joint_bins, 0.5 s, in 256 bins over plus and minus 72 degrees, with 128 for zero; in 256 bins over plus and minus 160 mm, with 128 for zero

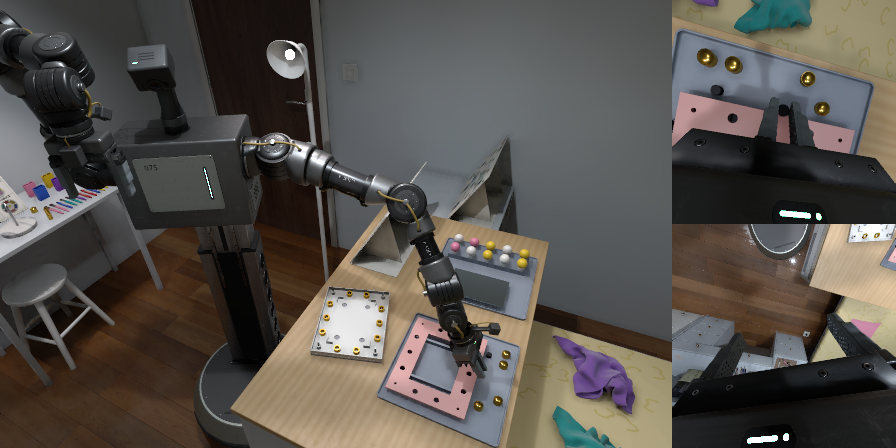R joints 164 4 -121 98 -52 69 -172, 384 -50 671, 0 0 -100, 0 100 0, 110. L joints 65 69 -120 59 -26 -10 -25, 418 793 66, 21 43 -88, 90 -44 0, 15. Torso joints 844. Base. Camera 1132 460 1100, -81 -4 -59, 0 100 -6

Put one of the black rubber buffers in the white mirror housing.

128 128 128 128 128 128 128 255 137 147 137 176 97 98 165 25 128 128 128 128
